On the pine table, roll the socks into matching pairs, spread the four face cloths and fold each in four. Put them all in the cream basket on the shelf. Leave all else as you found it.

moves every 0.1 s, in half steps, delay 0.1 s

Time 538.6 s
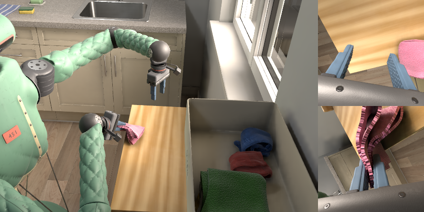C534 R464714529547556568468583454009e449710369 L501696559500600500445500416059e439670665

R512430468483502510500e520404493
R513428462485502511500e511404482
R512428458485502511500e504406476
R513426456483502510500
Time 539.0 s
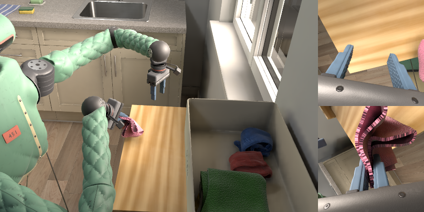C534 R467700522543567561461575446009e453690367 L501696559500600500445500416059e439670665

R514424452483502512500
R513422454487502511500
R513422454490502508500e487436476 Le504504499
R514420452493504504500e483436475
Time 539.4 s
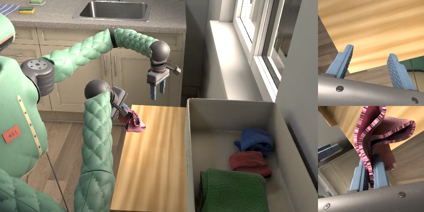C534 R471683511539576553455565439009e451669360 L501697559500600500445500416059e439670665

R515418448493504504500
R515416446492504506500
R516418444492504506500
R516418442492502506500
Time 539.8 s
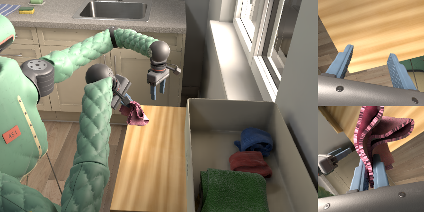C534 R474668502538579549451562438009e448660355 L501696559500600500445500416059e439670665

R515416440493502504500
R512418441493504504500
R515418440492504506500
R515418440492504506500
